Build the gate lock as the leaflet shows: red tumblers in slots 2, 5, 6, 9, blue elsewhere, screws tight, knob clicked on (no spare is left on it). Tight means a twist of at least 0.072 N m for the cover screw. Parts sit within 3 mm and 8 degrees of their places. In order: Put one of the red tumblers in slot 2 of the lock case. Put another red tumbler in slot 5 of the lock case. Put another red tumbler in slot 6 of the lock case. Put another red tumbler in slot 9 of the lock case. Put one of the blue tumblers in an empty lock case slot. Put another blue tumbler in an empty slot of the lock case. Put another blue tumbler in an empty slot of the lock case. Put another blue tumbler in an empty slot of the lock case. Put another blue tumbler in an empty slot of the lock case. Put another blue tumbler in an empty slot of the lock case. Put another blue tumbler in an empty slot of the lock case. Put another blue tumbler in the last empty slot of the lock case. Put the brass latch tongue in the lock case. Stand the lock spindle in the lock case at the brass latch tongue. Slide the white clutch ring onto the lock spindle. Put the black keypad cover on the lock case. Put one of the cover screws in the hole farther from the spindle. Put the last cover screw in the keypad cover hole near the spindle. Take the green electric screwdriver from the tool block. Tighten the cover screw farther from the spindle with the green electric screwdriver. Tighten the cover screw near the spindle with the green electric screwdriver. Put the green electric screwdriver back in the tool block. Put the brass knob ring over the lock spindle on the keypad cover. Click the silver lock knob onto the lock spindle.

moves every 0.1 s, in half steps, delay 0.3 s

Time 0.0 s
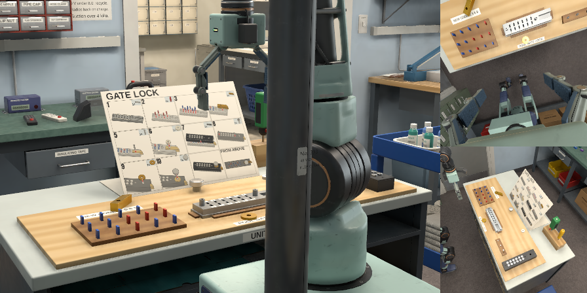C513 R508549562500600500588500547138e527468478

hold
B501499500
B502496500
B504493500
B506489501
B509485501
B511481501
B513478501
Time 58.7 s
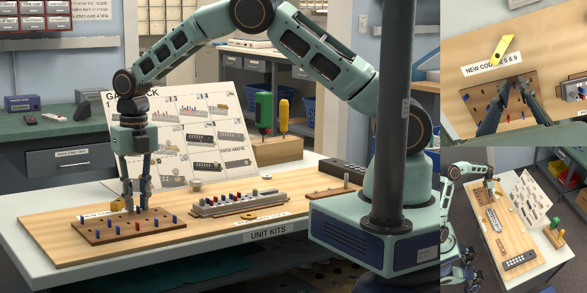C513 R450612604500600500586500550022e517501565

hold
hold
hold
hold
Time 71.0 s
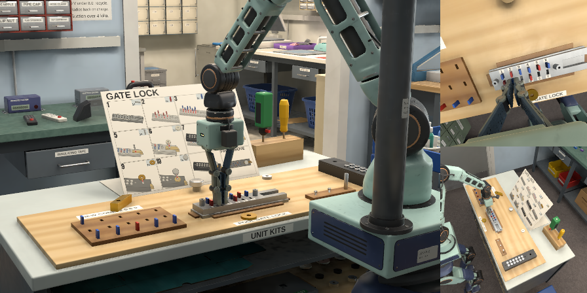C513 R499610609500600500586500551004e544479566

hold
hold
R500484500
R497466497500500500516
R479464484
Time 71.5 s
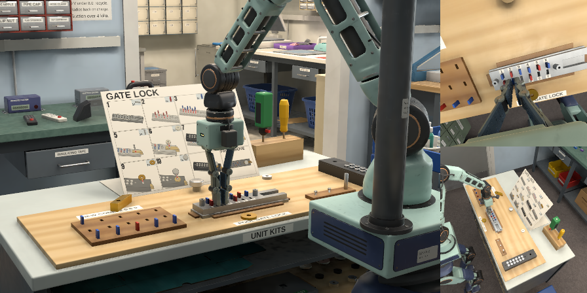C513 R499610609500600500586500551008e544479566

R458472469e496498476
R434486452e476508473
R418496440
R411500434
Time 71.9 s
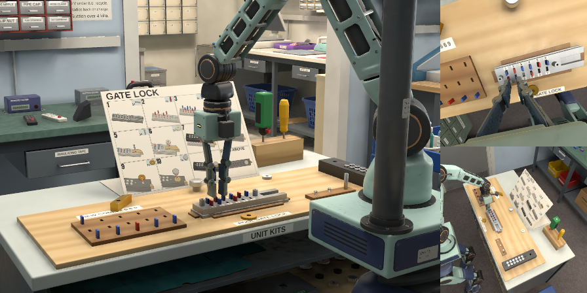C513 R496604607500600500586500551023e547477564

R411502434
R413502435
R411500436
R411500436
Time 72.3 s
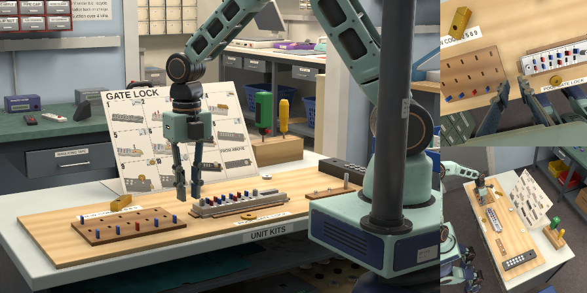C513 R478603594500600500586499551024e540480558

R411502434
R417504438
R425508444
R448524462
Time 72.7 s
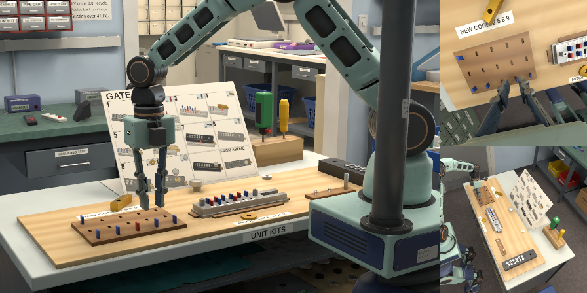C513 R459603579501600500586499551024e530487553

R470540478e472530487
R489540493
R496530499
R500516500
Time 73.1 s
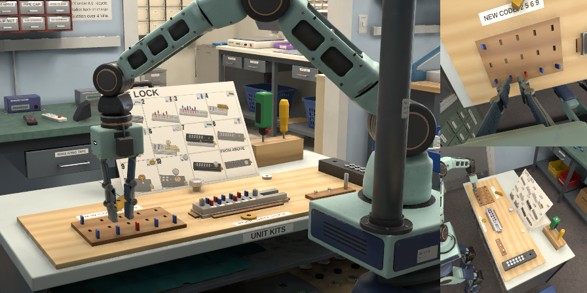C513 R445607569501600501586499551024e521495549

hold
hold
hold
R500500500500502500476
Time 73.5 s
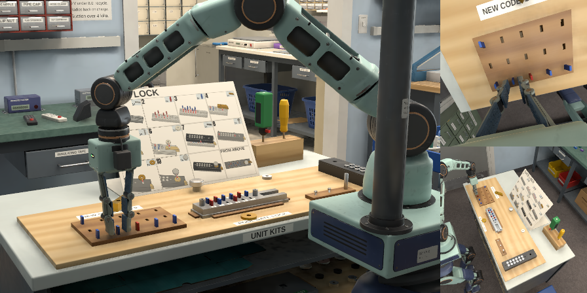C513 R444612569500600500586500551024e517499548

hold
R500500500500500500500
hold
hold
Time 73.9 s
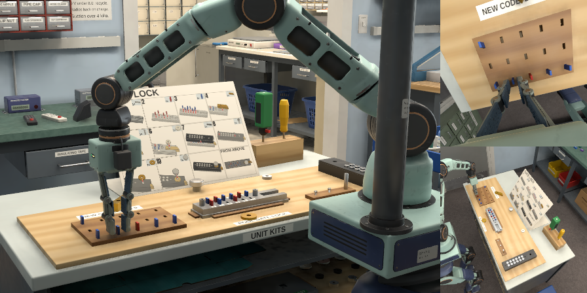C513 R444612569500600500586500550016e518498548

hold
hold
hold
R500482500
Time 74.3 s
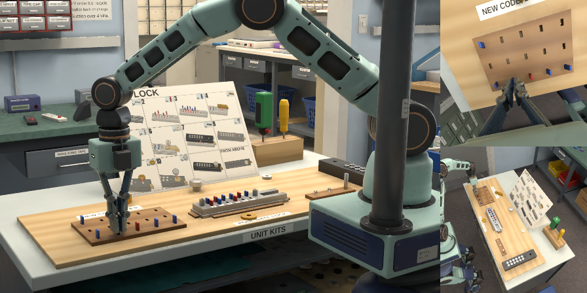C513 R444612569500600500586500551004e518498548

R501464502
R510446509
R526442519
R552460538
R577482554
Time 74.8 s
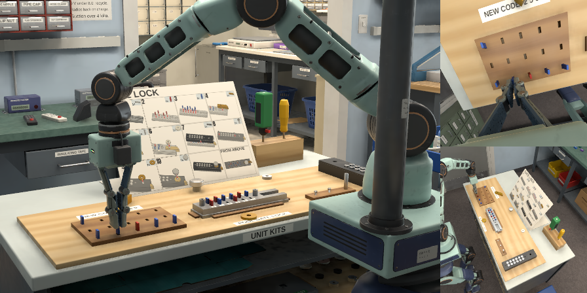C513 R445608569500600500586500551004e519497548

R589494564
R591498564
R589500564
R591500566
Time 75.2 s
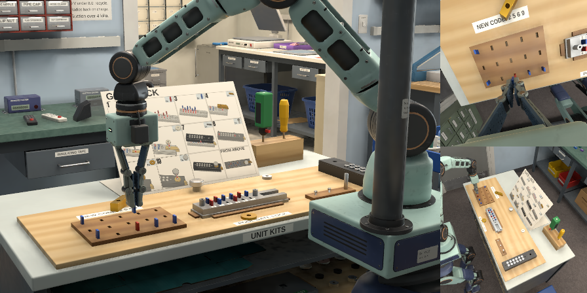C513 R455600576499600500586500550004e528488551

R591498566
R589498564e541478517
R589500564e538482514
R587502563
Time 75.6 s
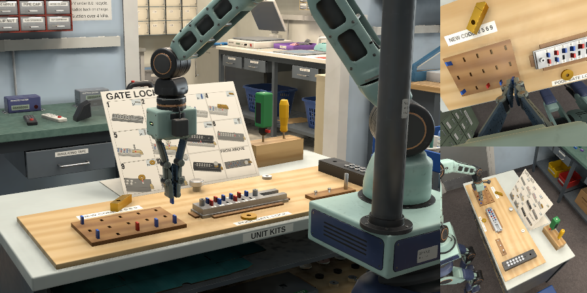C513 R475600591499600500586501550004e539480557

R579506557
R564514547
R538522528
R518526511
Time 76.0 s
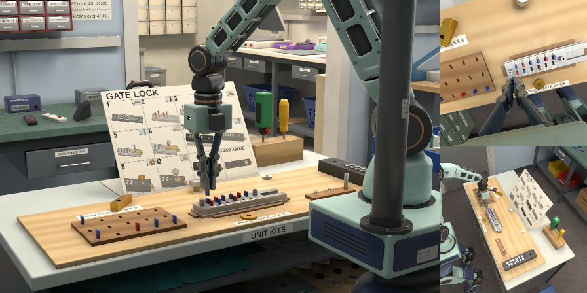C513 R494600604499600500586501550004e548476561

R503520503
R502512500
hold
R500502500
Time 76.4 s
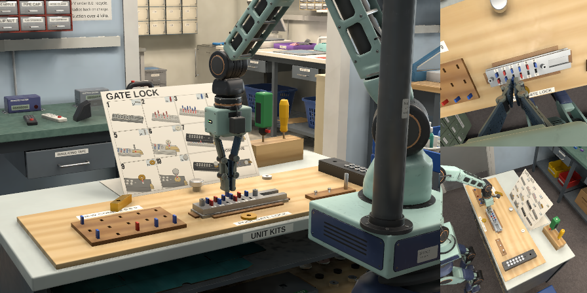C513 R504604611500600500586500550004e550476564

hold
hold
hold
hold
R498502500
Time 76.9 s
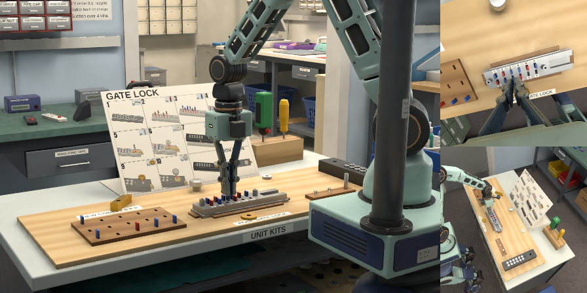C513 R504606611500600500586500550004e549476565

R498506500
R498510501
R500512500
R500512500
R500512500
R500512500
